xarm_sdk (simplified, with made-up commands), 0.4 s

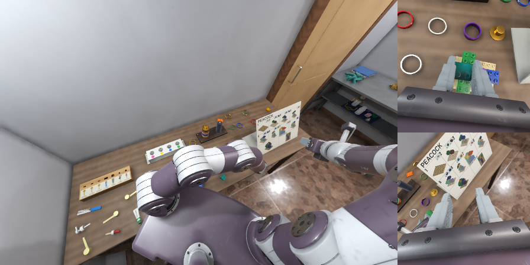R 462 -326 418, 71 1 -70, 1 -100 0, 43. L 466 -79 122, 53 37 -77, 57 -82 0, 30. Base. Camera 11 22 906, 56 20 -80, 34 -94 0
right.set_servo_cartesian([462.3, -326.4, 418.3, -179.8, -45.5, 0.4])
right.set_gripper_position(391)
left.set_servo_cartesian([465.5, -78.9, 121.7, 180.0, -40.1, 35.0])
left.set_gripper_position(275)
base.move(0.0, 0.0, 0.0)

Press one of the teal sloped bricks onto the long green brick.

right.set_servo_cartesian([462.4, -325.9, 418.3, -179.9, -45.4, 0.6])
left.set_servo_cartesian([467.6, -95.1, 121.7, 179.5, -39.9, 33.7])
left.set_gripper_position(0)
base.move(-0.1, 0.1, 0.0)
